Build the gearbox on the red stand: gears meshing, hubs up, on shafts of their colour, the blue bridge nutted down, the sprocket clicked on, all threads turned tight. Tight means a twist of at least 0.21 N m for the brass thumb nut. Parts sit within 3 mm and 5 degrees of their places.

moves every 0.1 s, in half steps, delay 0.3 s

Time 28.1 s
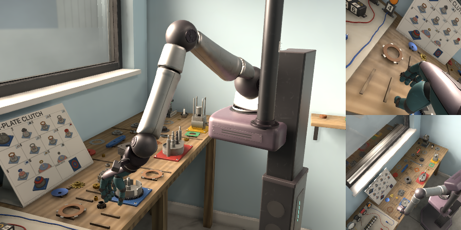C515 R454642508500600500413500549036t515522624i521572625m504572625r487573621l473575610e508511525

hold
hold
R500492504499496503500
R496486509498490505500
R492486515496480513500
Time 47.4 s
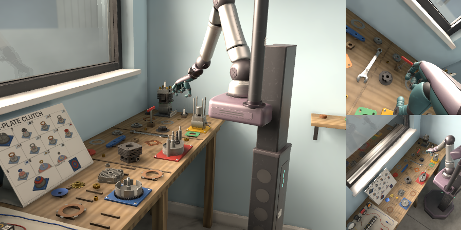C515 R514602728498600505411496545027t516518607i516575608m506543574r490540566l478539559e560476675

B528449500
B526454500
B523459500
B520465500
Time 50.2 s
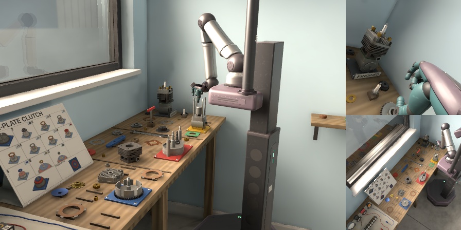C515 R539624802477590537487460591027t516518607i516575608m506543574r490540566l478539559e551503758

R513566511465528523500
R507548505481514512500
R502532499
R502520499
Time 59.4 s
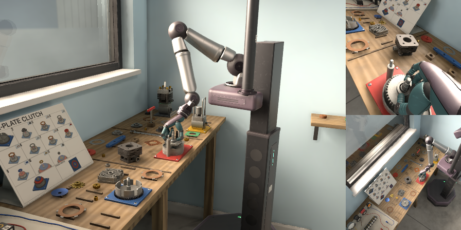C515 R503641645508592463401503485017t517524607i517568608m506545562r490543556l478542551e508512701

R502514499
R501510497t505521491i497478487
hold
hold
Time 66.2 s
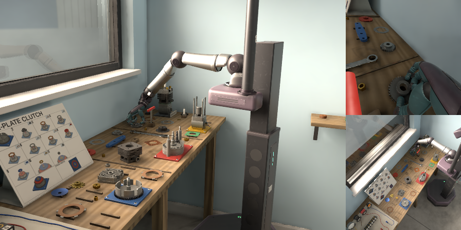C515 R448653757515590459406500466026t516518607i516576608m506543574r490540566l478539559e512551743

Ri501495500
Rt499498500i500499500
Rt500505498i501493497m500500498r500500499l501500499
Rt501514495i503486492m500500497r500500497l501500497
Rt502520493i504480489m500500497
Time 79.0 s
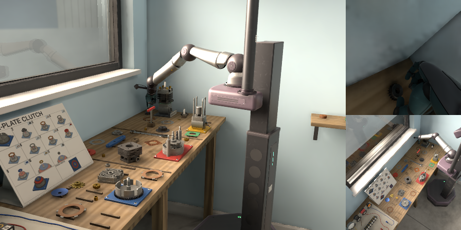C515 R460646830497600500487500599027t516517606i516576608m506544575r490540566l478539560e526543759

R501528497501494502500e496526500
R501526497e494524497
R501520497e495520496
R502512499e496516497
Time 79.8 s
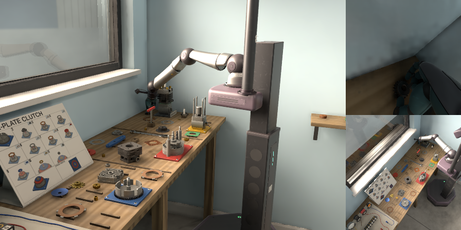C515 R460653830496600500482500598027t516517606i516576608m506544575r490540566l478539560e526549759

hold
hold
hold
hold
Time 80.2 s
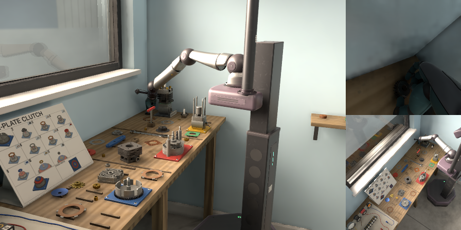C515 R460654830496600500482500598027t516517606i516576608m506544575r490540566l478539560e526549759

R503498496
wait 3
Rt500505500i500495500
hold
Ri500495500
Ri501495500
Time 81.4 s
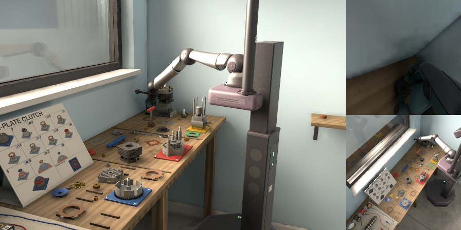C515 R460653830496600500482500598019t516522606i517569608m506544575r490540566l478539560e526549759

Rt501517494i503484492m500500497r500500497
Rt502522491i504480488m500500497l501500497
R502496499t502521492i504480489m500500497r500500497
R502490499t502523491i503478488m500500497r500500497l501500497
R502478499m500500497r500500497
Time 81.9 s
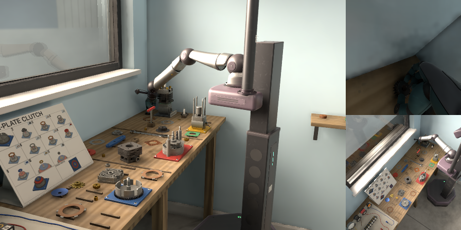C515 R460654830496600500482500598017t517524606i517567608m506544572r490540564l479539558e526549759

R502458499t503523490m500500497r500500497l500500498
R502434499t503523489m500500497r500500497l500500498
R502402499
R501380497500498500500m500500497r500501498l500501498
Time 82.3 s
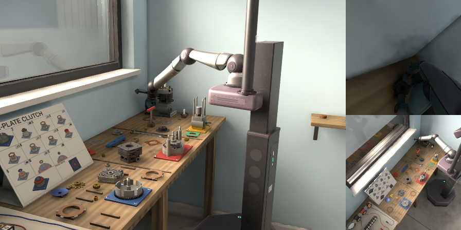C515 R460652830497600500482500598017t517524607i521567608m506544569r491540561l479539555e526548759

R502382490e520414494
R499404476497494499500e513424486
R494432445497490499500m500501498r499501499l500501499e504426473
R487452410500484500500
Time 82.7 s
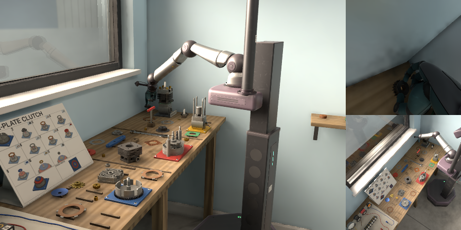C515 R460638830496600500482499598017t518524607i520567609m506544566r491540558l479539553e528535759

R484466378500476500500
R486474361500470500500r500501499l500501499
R490480354500464500500
R492482351500460500500
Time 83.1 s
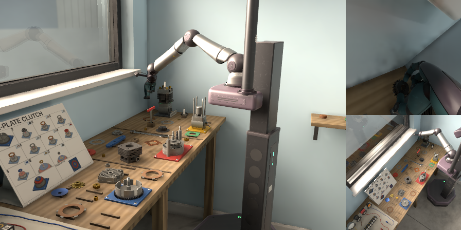C515 R459624822497600499476500597017t519524607i520567609m506545563r490541557l478541552e530520754

R498484350500454500500e494436424
R503484354499452498500e495442421
R508486376497456499500
R509488401497464499500
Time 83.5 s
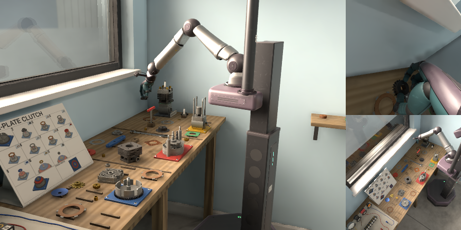C515 R456619793497600499454499589017t519524607i520567609m506545563r490542556l478542551e528503739

R509490418498468501500
R511492422500470500500e492476441
R514492423500470500500
R516492426499472498500
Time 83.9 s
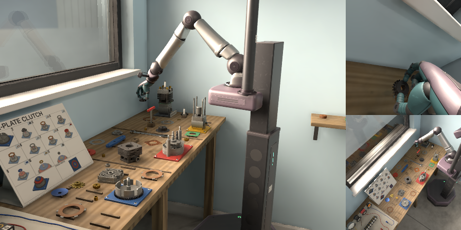C515 R457617774497600498434500575017t519524607i520567609m506545563r490542556l478542551e528497729

R517492433498472501500
R515490425500468500500
R523488400500458500500
R529482379500450500500
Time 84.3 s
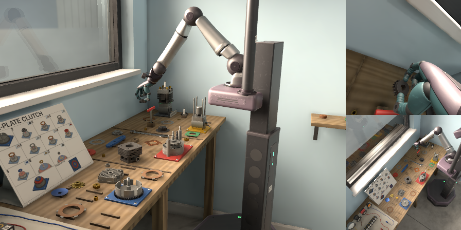C515 R459616759498600497420500560017t519524607i520567609m506545563r490542556l478542551e532492727

R537482363498444501500
R541482359498444501500
R549482360498446501500
R553482360500448500500
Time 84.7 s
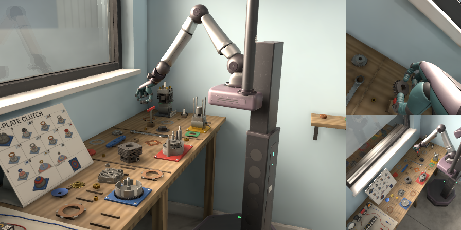C515 R461614743499600497409500542017t519524607i520567609m506545563r490542556l478542551e538489732

R558484364500452500500
R560488365500456500500
R566494367497462499500e502498499
R569504372497466499500e489506501
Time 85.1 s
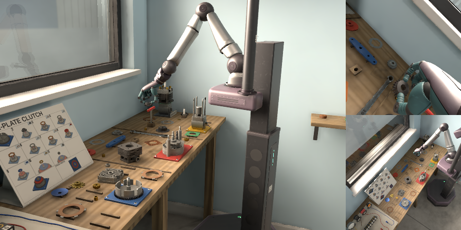C515 R469611718500600497400500509017t519524607i520567609m506545563r490542556l478542551e545486735

R563520388497474499500e471522509
R554532409500480500500e456536511
R538538439500488500500e455544517
R524536465498492501500e460542519
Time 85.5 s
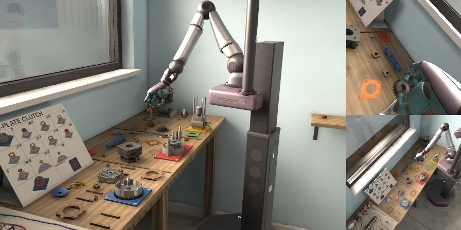C515 R480610694501600497401500484017t519524607i520567609m506545563r490542556l478542551e546485734

R513528486e473534517
R507520496e481524512
R504510500500500500500e490514507
Re495506503
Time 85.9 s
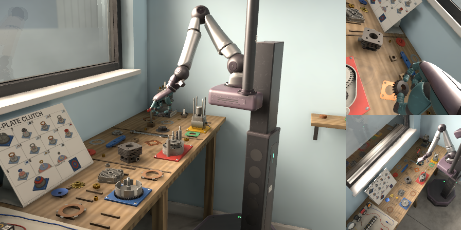C515 R487616681501600497403500475017t519524607i520567609m506545563r490542556l478542551e538492736

hold
hold
hold
hold
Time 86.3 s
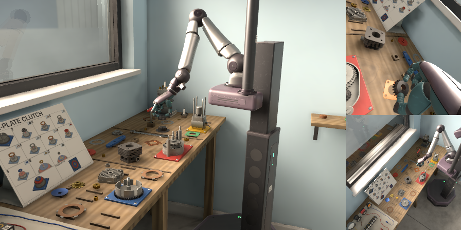C515 R488619681501600496403500474017t519524607i520567609m506545563r490542556l478542551e535495738

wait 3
B498501500
B489503500
R503498501 B475506500
B460509499
B451512499
B449512499
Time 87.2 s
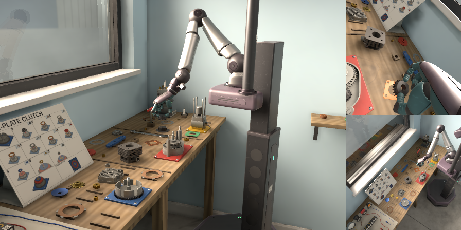C515 R489620679501600496403500474017t519524607i520567609m506545563r490542556l478542551e539495734

B456511500
B469508500
B486504500
hold
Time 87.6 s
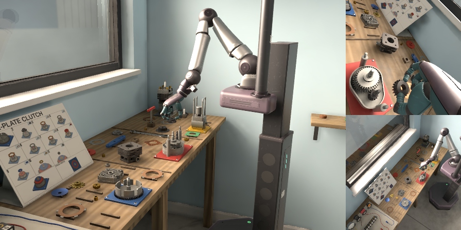C515 R504619663501600497403500474017t519524607i520567609m506545563r490542556l478542551e553495718

hold
R500502504 B499500500
R501506502
R501516502
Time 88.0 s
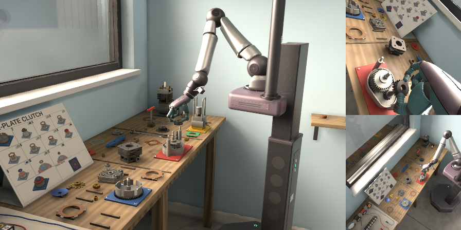C515 R508619658501600497403500474017t519524607i520567609m506545563r490542556l478542551e556495715

R498528505
R497532508
R500528504
R501520502
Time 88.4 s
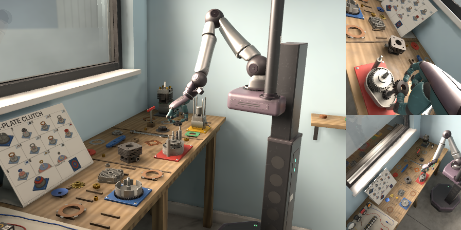C515 R508621659501600496403500474017t519524607i520567609m506545563r490542556l478542551e555496716

R503512501
R503506501
hold
hold
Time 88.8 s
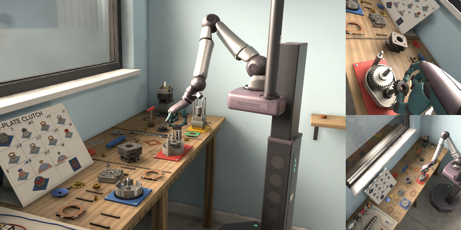C515 R507626660501600496403500474017t519524607i520567609m506545563r490542556l478542551e551502719

hold
R501500497501500497500
R500502496500500496500
hold
R504502498
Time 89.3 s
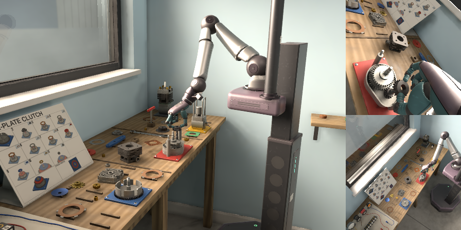C515 R507627660501600496403500474017t519524607i520567609m506545563r490542556l478542551e551504719

R504506500
R504514500
R503522501
R502528499
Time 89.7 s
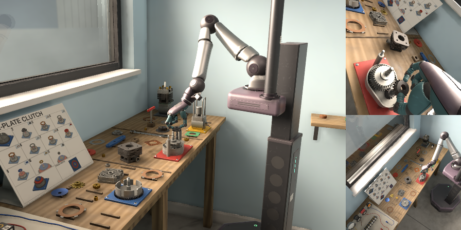C515 R507628659503600496403502474017t519524607i520567609m506545563r490542556l478542551e550503718

R502526499
R503522501
R503516501
R503514501
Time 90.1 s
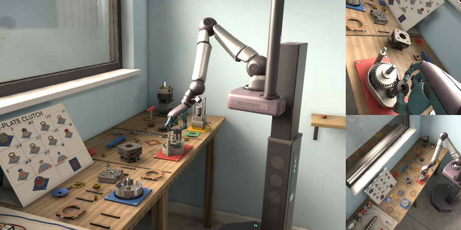C515 R507632659503600496403502474017t519524607i520567609m506545563r490542556l478542551e547507719

R503514501
R503516501
R503518501e492526511
R503518501e492526511
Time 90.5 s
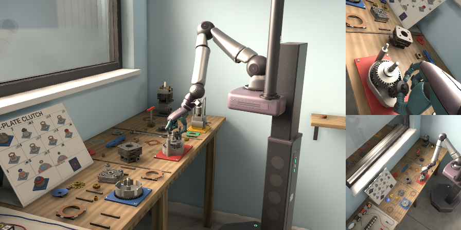C515 R507636659503600496403502474017t519524607i520567609m506545563r490542556l478542551e545512721

R503514501e494522505
R501508502e496514502
R502504499e498508501
Re498506501
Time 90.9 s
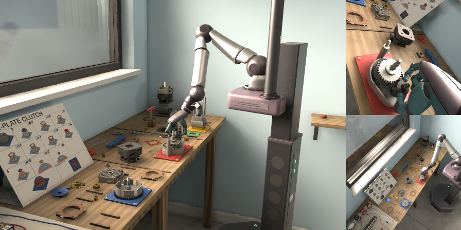C515 R507639659503600496403502474017t519524607i520567609m506545563r490542556l478542551e544517722

hold
hold
R503500501t501512496i501488495
R503498501t499500500i500499500
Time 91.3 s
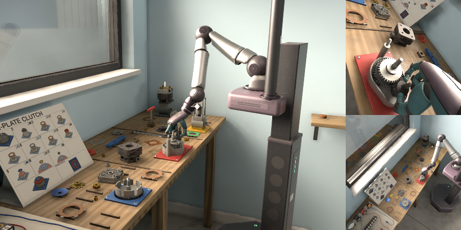C515 R507640659503600496403502474017t519524607i520567608m506545563r490542556l478542551e544517722

Rt500498500i500502500
Rt499495500i499504500
Rt499492499i499509499m500499503r500499502l500499501
Rt497493499i497508499m500499507r500497503l500500503
Rt498498499i498504499m500498507r500499506l500499503
R502496499i498501500m500499507r500499504l501498506
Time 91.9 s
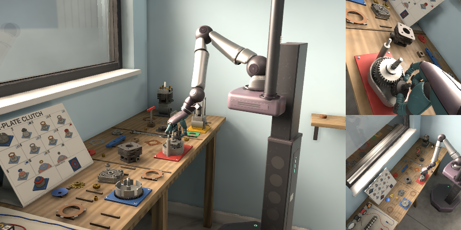C515 R507640659503600496403502474020t519522607i520569609m506545563r490542556l478542551e544517722

R503488501m500500505r500500503
R503474501r500500502l500500503
R501450502499504503500r500500502l500500502
R497430506497508508500r500500502
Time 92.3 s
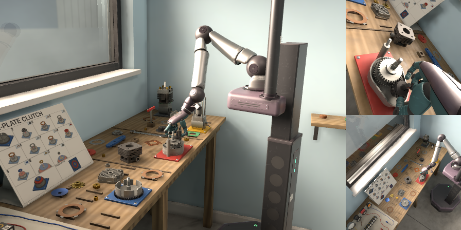C515 R507639659503600496403502474027t517517607i517576608m506543571r490540561l478540555e544517722

R485418515495512516500r500500502e550448514
R471420526495518525500r500500502l501500501e554472535
R451438544493526535500e544512554
R434458555494532544500e525552566
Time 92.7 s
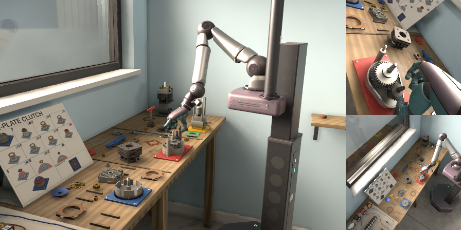C515 R506630659500600495403499477027t517518606i516576608m506544574r490540564l478539559e550507721

R415482567494540553500e503598571
R405500572495548559500e480632562
R397516576493554556500e466646543
R396528577491556548500e458638519
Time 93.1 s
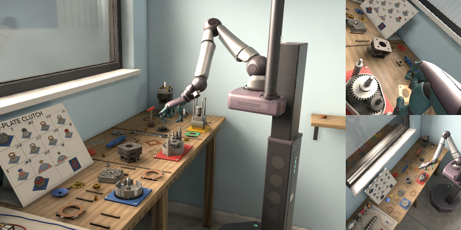C515 R498620666481598494402481490027t517518606i516576608m506544574r490540566l479539559e555509729

R392536579487558532500e462620504
R391542577480556517500e468602494
R389544578470554502500e479580495
R389544581461550493500
